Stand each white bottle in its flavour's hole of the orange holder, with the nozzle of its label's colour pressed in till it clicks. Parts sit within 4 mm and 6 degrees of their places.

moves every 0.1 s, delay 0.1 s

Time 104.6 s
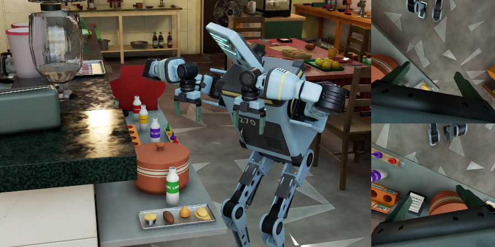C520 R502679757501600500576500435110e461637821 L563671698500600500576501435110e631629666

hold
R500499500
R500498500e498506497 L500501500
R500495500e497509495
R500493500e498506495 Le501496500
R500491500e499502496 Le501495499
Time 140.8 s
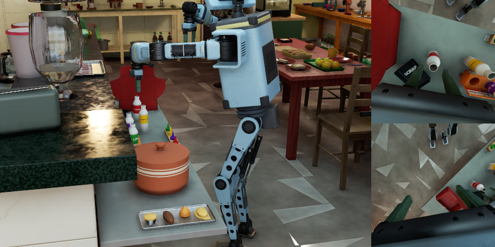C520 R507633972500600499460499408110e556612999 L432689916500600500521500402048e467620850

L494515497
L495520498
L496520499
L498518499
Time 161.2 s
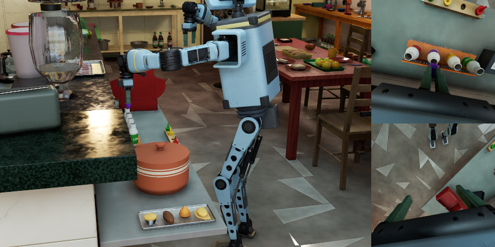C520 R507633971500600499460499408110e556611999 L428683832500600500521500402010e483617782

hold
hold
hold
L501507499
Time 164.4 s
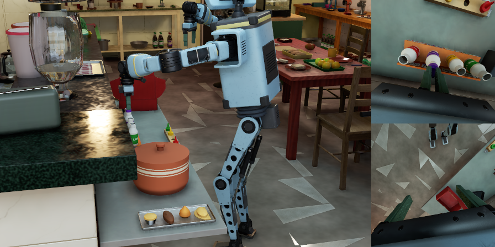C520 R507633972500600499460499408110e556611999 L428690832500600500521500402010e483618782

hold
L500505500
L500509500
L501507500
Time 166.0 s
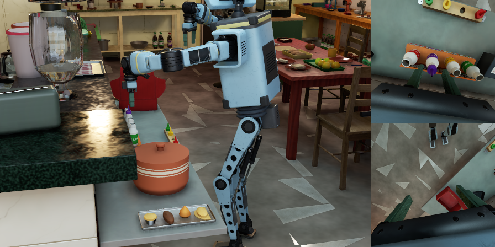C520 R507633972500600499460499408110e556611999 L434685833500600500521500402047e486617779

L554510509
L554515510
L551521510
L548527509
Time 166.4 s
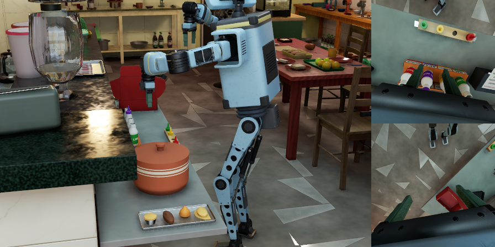C520 R507633972500600499460499408110e556611999 L457688837500600500521500402047e492618772

L542535508
L536541506e497510503
L527540505e494510506
L519535504
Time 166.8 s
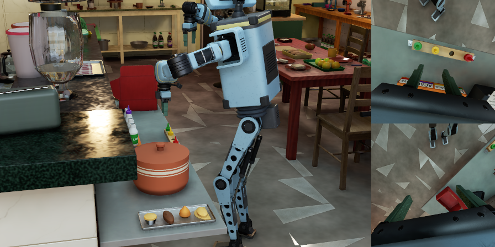C520 R507633972500600499460499408110e556611999 L475703841500600500521500402047e493622771

L510525502
L504516501
L500510500
L500508500
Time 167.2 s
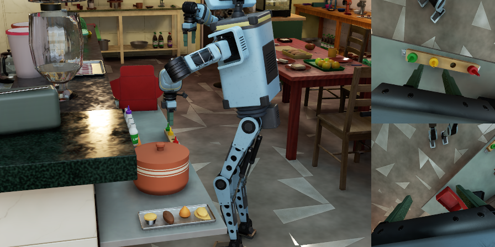C520 R507633972500600499460499408110e556611999 L481714842500600500521500402047e491626774

hold
hold
hold
hold
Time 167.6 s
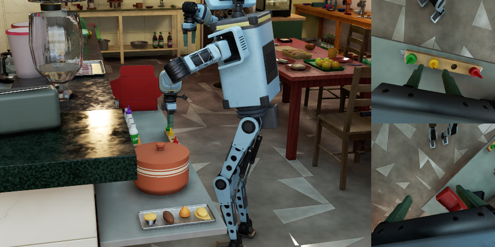C520 R507633972500600499460499408110e556611999 L481716842500600500521500402047e491627775

hold
L500507500500500500473
L500515499
L501518499
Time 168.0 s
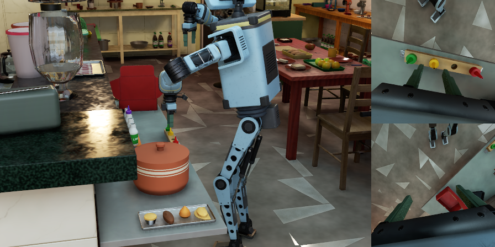C520 R507633972500600499460499408110e556611999 L480717842500600500521500402045e491627775

L501517500
L500514500
L501511500
L500506500
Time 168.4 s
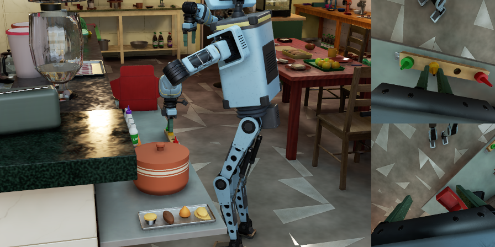C520 R507633972500600499460499408110e556611999 L481724842500600500521500402020e489630777

L500502500
L500502500501500500480
hold
L500502500500500500500
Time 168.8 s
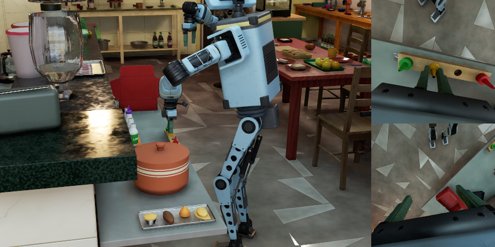C520 R507633972500600499460499408110e556611999 L481725841500600500521500402020e490631777

hold
hold
hold
hold
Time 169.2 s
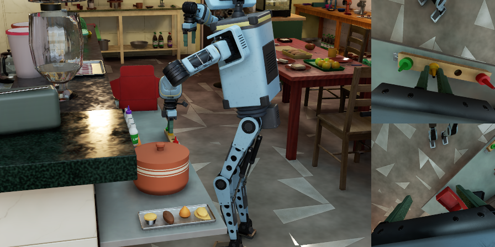C520 R507634972500600499460499408110e556611999 L481725842500600500521500402015e489631777

hold
hold
hold
L500493500
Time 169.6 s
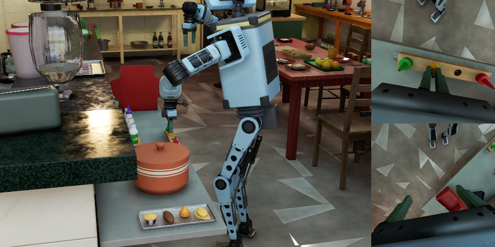C520 R507633972500600499460499408110e556611999 L481725841500600500521500402011e490631777

L499482500
L494471497
L489464494
L482459489
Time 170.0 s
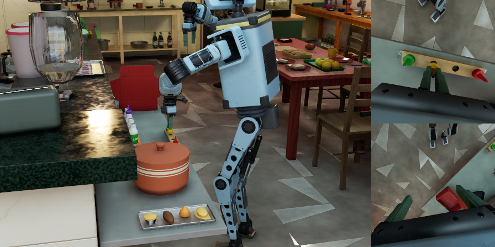C520 R507633972500600499460499408110e556611999 L480718841500600500521500402011e491628774

L477456485
L473456483
L471458483
L466464480
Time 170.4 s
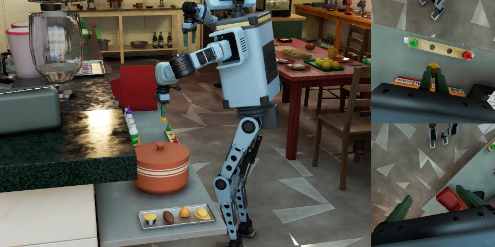C520 R507633972500600499460499408110e556611999 L471700835500600501521501402011e497620768

L462471477
L459477475
L458480474
L457483474
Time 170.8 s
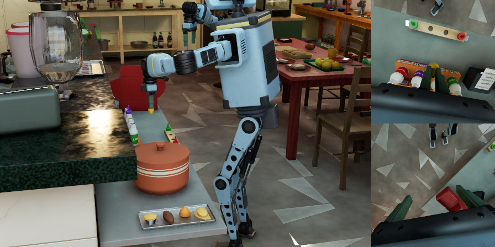C520 R507633972500600499460499408110e556611999 L455686826500600501521501402011e500616766

L457485475e490495507
L462490478
L470496483
L482502489
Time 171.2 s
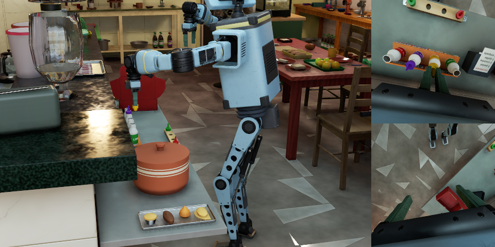C520 R507634972500600499460499408110e556612999 L437680815500600501521501402011e496615768

L493507495
L499508499
L500507500
L500505500
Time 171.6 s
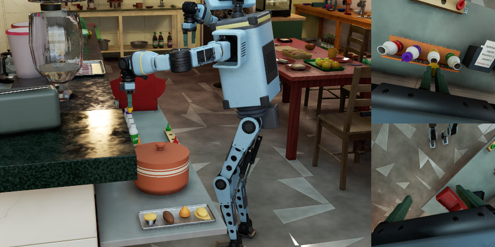C520 R507633972500600499460499408110e556612999 L432682812500600500521500402011e494615770

L500502500
hold
hold
hold
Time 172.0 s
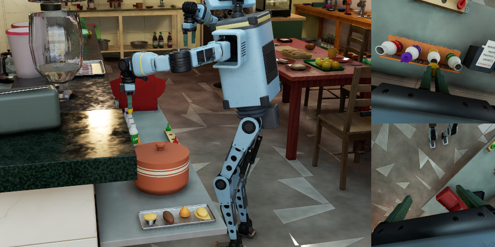C520 R507633972500600499460499408110e556612999 L432683812500600500521500402011e494616770

L501507500
L502514499
L502518499
L500517500
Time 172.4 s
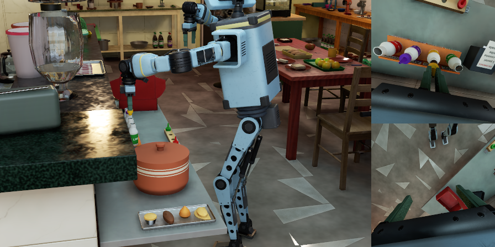C520 R507633972500600499460499408110e556612999 L432686812500600500521500402011e494616770

L500515500
L500513500
L500508500
hold
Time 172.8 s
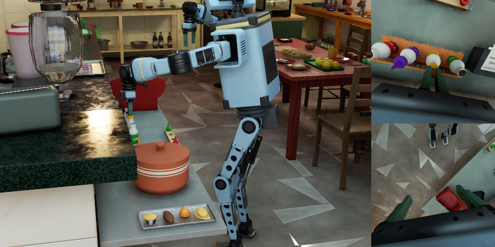C520 R507633972500600499460499408110e556612999 L432692812500600500521500402011e494618771

hold
hold
hold
L501509500
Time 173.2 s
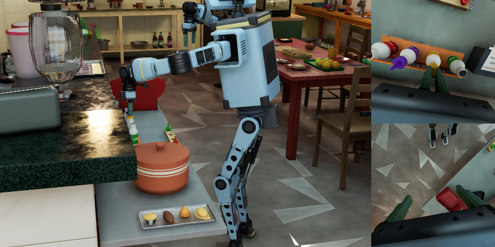C520 R507634972500600499460499408110e556612999 L432692812500600500521500402011e494618771

L501514500
L501520499
L500523499
L501524499
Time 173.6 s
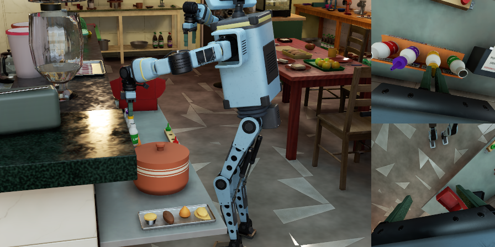C520 R508633972500600499460499408110e556612999 L432692812499600500521500402011e493618771

L501523499
L501519499
L501514500
L500508500
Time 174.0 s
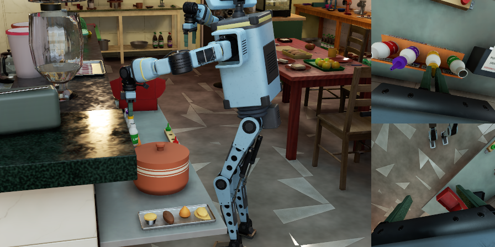C520 R508634972500600499460499408110e556612999 L432692812499600500521500402011e493618771

L500502500500500499500
L500497500
L500493500
L500492500
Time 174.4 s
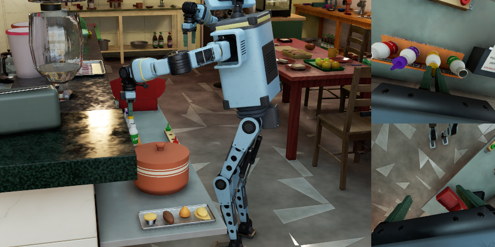C520 R507634972500600499460499408110e556612999 L432692812500600500521500402011e493618771

hold
hold
hold
hold
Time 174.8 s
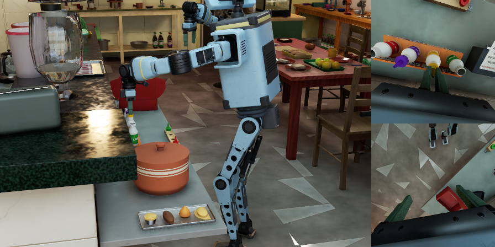C520 R507633972500600499460499408110e556612999 L432690812500600500521500402011e494618770

hold
hold
L501505500
L501509500
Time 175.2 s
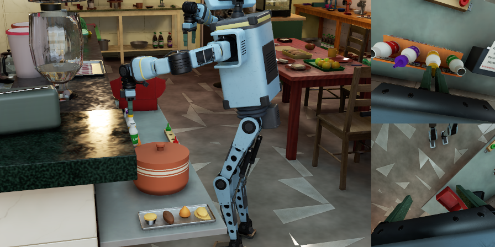C520 R507633972500600499460499408110e556612999 L432690812500600500521500402011e494618770

L500507500
L499502500500500500510
hold
hold
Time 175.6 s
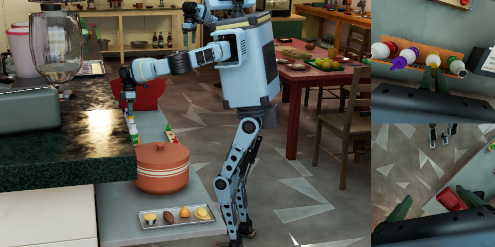C520 R507633972500600499460499408110e556612999 L432692812500600500521500402013e494618771

hold
hold
hold
hold
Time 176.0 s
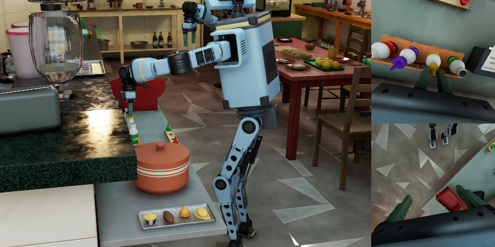C520 R507633972500600499460499408110e556612999 L432692812500600500521500402021e494618771

L500492500
L502483500500500500527
L511480500
L523484499
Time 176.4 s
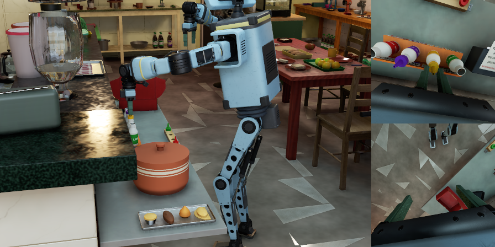C520 R507633972500600499460499408110e556612999 L432689812500600500521500402023e494617770

L536492498
L546500498
L550507497
L550511497
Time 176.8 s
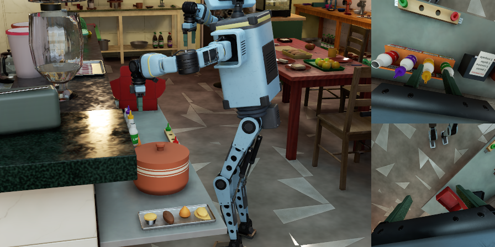C520 R507633972500600499460499408110e556612999 L447685811500600500521500402048e504616763

L550514498
L549517497
L545523497e526500489
L541529496e520501493
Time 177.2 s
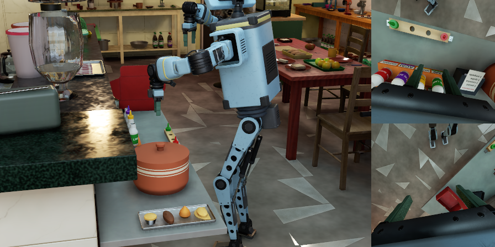C520 R507633972500600499460499408110e556612999 L469691810500600500521500402048e518614756

L535534496
L530538496
L522536497
L513528498
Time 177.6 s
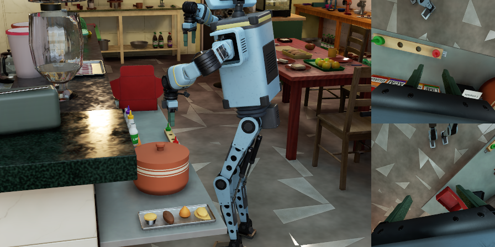C520 R507633972500600499460499408110e557611999 L484705809500600500521500402048e523614754

L506519499
L502512500
L500508500
L499506500
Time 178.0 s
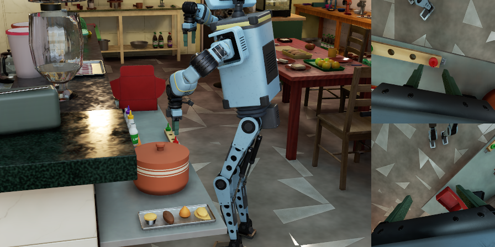C520 R507633972500600499460499408110e556611999 L488714808500600500521500402048e520615755

L499504500
hold
hold
hold
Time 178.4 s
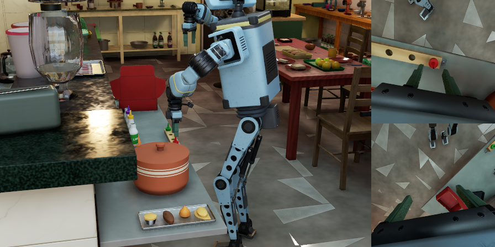C520 R507633972500600499460499408110e556611999 L488716808500600500521500402048e519615755

hold
L501507500500500500473
L501515500
L501518501
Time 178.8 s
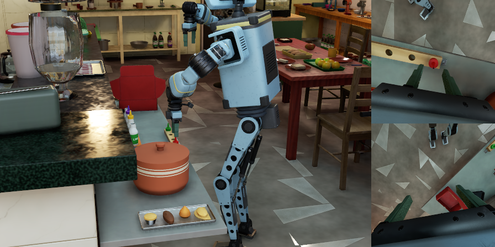C520 R507633972500600499460499408110e556611999 L488717808500600500521500402047e518616756

L500517501
L500515500
L501512500
hold
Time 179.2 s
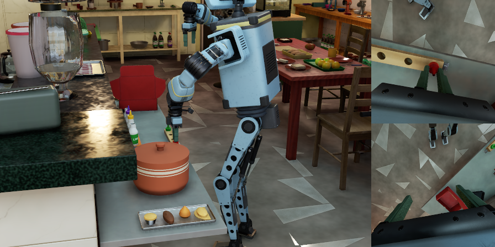C520 R507633972500600499460499408110e556611999 L488725808500600500521500402021e513618758

L500503500500500500480
hold
L500504500
hold
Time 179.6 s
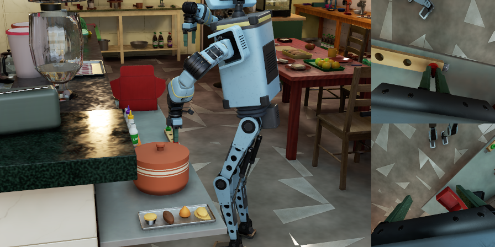C520 R507634972500600499460499408110e556611999 L488725808500600500521500402012e513618758

hold
hold
L500494500
L498483501
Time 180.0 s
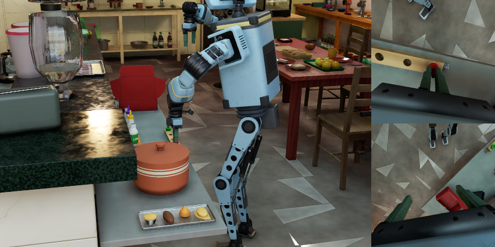C520 R507634972500600499460499408110e556611999 L488725808500600500521500402011e513618758

L490473506
L482468512
L472467519
L465469525
